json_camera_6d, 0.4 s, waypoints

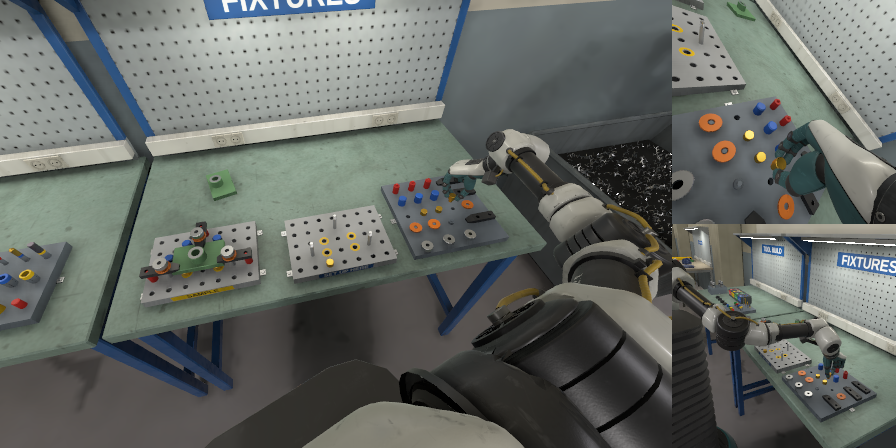R 345 -86 831, 1 64 77, -68 -56 47, 12, tips 15 34 124, 24 61 125, 6 60 125, -10 42 56, -22 42 51. Base. Head -30 50. Camera 1535, 0 -64 -77
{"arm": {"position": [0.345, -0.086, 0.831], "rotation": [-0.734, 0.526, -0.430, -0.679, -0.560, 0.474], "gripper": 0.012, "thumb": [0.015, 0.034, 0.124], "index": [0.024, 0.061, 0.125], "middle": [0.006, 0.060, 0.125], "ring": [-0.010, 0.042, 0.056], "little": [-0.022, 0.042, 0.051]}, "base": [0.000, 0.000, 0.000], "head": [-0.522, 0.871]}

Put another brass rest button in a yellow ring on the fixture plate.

{"arm": {"position": [0.253, -0.065, 0.793], "rotation": [-0.648, 0.586, -0.486, -0.761, -0.498, 0.415], "gripper": 0.000, "thumb": [0.017, 0.049, 0.119], "index": [0.023, 0.052, 0.122], "middle": [0.006, 0.054, 0.123], "ring": [-0.010, 0.043, 0.055], "little": [-0.021, 0.041, 0.052]}, "base": [0.000, 0.000, 0.000], "head": [-0.522, 0.871]}
